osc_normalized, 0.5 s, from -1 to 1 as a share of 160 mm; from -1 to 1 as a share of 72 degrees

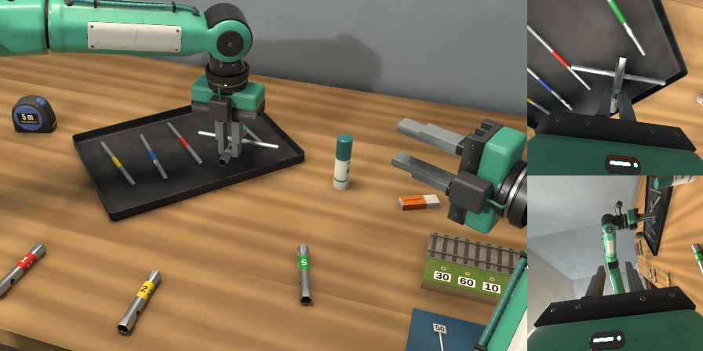R 754 50 230, -26 96 0, 0 0 -100, 36. L 718 400 42, -1 1 -100, 62 -79 -1, 14. Camera 296 -341 624, 44 67 -60, 83 -55 0

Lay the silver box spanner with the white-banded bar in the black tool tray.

[0.000, 0.000, 0.000, 0.000, 0.000, 0.000, 0.34, -0.007, 0.000, -0.146, 0.000, 0.000, 0.000, 1.00]
